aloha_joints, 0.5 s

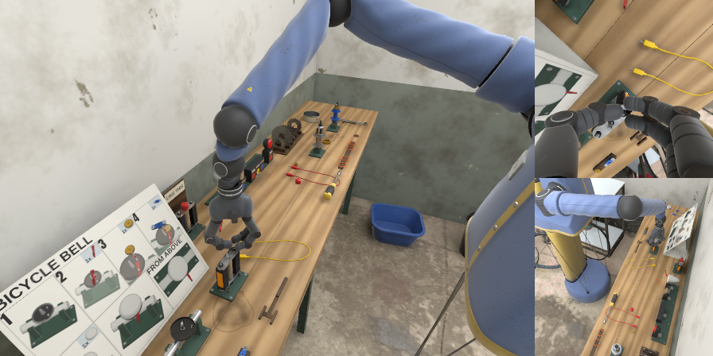R joints 109 6 -123 101 -56 12 -41, 701 98 113, 0 1 -100, -71 -70 0, 0, tips 0 -13 160, 15 8 159, -15 12 161. Torso joints 779. Base. Camera 333 610 736, 39 -75 -54, -88 -47 2
[1.897, 0.106, -2.150, 1.767, -0.977, 0.215, -0.718, 0.00, 0.000, -0.013, 0.160, 0.015, 0.008, 0.159, -0.015, 0.012, 0.161, 0.779, 0.000, 0.000, 0.000]

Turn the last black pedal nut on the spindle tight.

[1.833, 0.148, -2.055, 1.775, -1.083, 0.159, 0.020, 0.00, 0.000, -0.006, 0.156, 0.015, 0.005, 0.158, -0.015, 0.005, 0.157, 0.779, 0.000, 0.000, 0.000]
